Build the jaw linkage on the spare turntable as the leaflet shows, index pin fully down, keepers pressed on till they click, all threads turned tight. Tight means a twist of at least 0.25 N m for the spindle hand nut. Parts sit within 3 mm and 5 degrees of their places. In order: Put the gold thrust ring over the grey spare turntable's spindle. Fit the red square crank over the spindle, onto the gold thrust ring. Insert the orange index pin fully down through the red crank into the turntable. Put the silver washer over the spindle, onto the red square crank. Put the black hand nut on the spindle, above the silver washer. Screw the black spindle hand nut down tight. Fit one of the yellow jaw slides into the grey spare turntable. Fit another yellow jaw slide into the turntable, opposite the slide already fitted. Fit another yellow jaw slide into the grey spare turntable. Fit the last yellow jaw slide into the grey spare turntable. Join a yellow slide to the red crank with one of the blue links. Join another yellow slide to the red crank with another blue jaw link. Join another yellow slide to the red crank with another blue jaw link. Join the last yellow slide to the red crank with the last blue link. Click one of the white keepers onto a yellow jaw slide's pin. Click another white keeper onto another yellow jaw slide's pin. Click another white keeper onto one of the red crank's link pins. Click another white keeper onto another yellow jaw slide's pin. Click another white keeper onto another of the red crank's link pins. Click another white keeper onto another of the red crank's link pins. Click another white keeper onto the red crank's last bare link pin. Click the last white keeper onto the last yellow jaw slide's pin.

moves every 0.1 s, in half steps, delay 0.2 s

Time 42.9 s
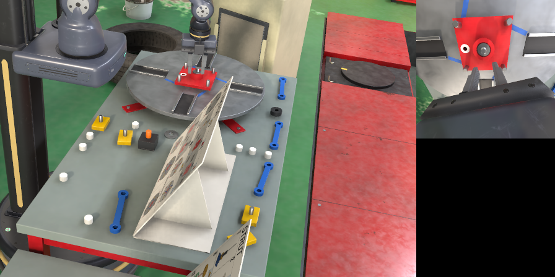C534 R512732677499600501600501506032e473599676

R456504386499504498500
R448504390497504500500
R442502392498504501500
R439502392497506500500
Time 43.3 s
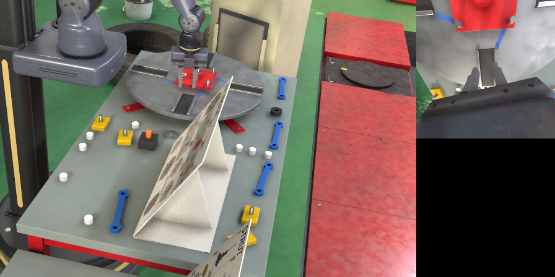C534 R503733653500600501600500503032e469598662

R439506392497506500500
R442510392
R448512395498504501500
R451514400
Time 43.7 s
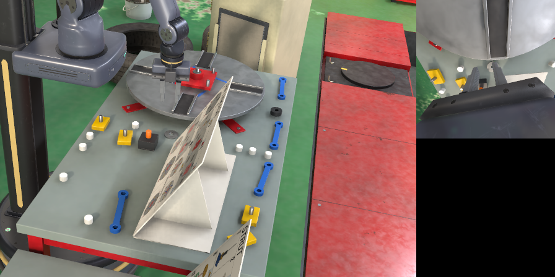C534 R490734630500600501600500500032e463598647

R460514411497502500500
R471514430
R479512450
R488508466
